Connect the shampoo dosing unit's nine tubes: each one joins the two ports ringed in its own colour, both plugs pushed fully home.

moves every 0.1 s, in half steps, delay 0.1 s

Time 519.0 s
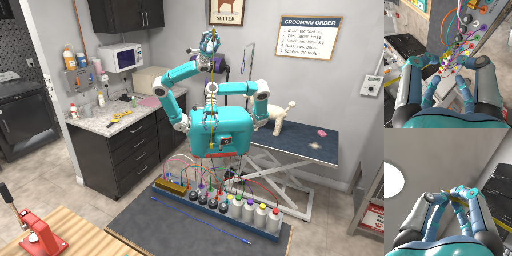C529 R521531505513426434580548463007t500495622i516500622m500515623r494500623e456608561 L523653514494580441435542563045t500529623i529500623m500471623r471500623e598614558

Ri488498494m502488494 L508546474
Ri488498494m502489494 L507548471
Ri488498494m502489494 L505546470e502512482
Ri488498494m502489494 L502538472
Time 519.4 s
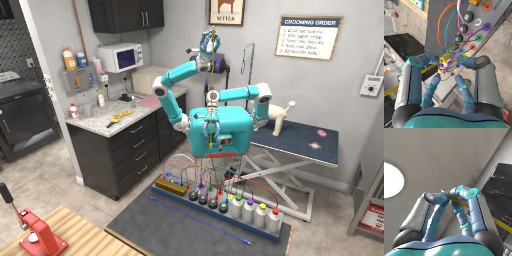C529 R521531505513426434580548463007t500495622i516500622m500515622r494500623e456608561 L525664507494580441435542563045t500529623i529500623m500471623r471500623e599617553

Ri488498494m502489495 L502528475
Ri488498494m502489495 L502518479
Ri488498494m502489495 L500508486
Ri488498494m502488494 L500502493
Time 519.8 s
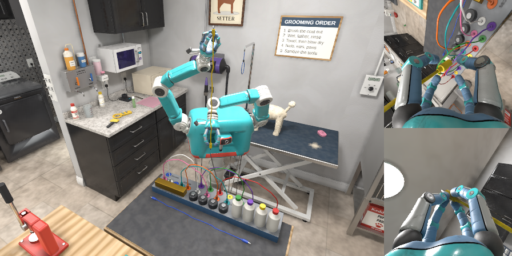C529 R521531505513426434580548463007t500495622i516500622m500515622r494500623e456608561 L525669503494580441435542563045t500529623i529500623m500471623r471500623e599619551

Ri488498494m502488494
Ri488498494m502488494
Ri488498494m502488494
Ri488498494m502488494
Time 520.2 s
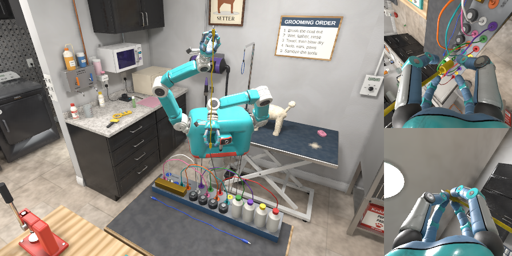C529 R521531505513426434580548463007t500495622i516500622m500515622r494500623e456608561 L525669502494580441435542563045t500529623i529500623m500471623r471500623e599620550

Ri488498494m502488494 L497496505t500495500i496500500m500505500r505500500
Ri488498494m502488494 L491496511
Ri488498494m502488494 L490498512t500495500i496500500r505500500
Ri488498494m502488494 Lt500495500i496500500m500505500r505500500
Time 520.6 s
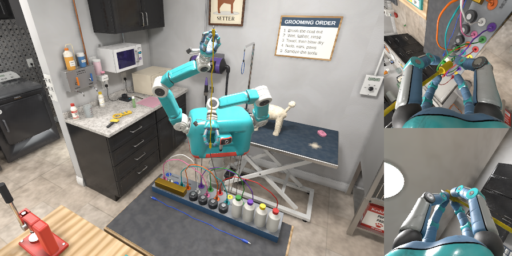C529 R521531505513426434580548463007t500495622i516500622m500515622r494500623e456608561 L524669504494580441435542563036t500524623i526500623m500475623r475500623e597619551

Ri488498494m502488494 Lt500495500i496500500m500505500r505500500
Ri488498494m502488494 Lt500495500i496500500m500505500r505500500
Ri488498494m502488494 Lt500495500i496500500m500505500r505500500
Ri488498494m502488494 Lt500495500i496500500m500505500r505500500
